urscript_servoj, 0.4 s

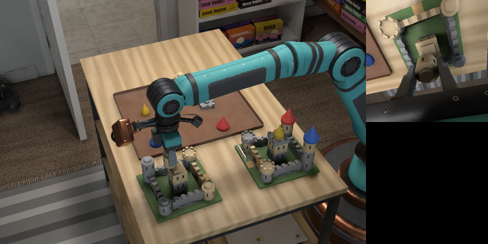R joints -6 25 67 0 88 4, 898 93 142, 0 0 -100, -4 100 0, 38. Camera 1100 1084 1165, -18 -73 -66, -96 27 -4
servoj([-0.1123, 0.4292, 1.1716, -0.0040, 1.5362, 0.0740])
rq_move(166)

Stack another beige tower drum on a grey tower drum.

servoj([-0.1995, 0.5381, 1.0464, -0.0004, 1.5487, 0.1957])
rq_move(190)
